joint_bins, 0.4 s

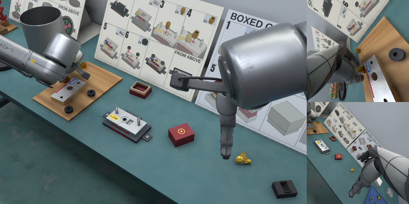R joints 7 100 44 111 -78 100 -151, 384 -411 282, 0 0 -100, 100 0 0, 104, tips 9 -10 133, 25 112 135, 7 113 135, -11 113 131. L joints 113 39 -115 106 67 -76 84, 699 122 37, 0 50 -87, -100 0 0, 21, tips 14 -24 134, 17 -76 136, 7 -47 81, -10 -43 72. Torso joints 549. Base. Camera -11 -396 688, 70 21 -69, 28 -96 -1

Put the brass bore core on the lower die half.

128 128 128 128 128 128 128 255 128 128 128 128 128 128 128 128 128 128 128 128 128 128 128 128 128 128 128 25 129 122 128 128 135 128 128 128 128 128 128 128 128 128 128 128
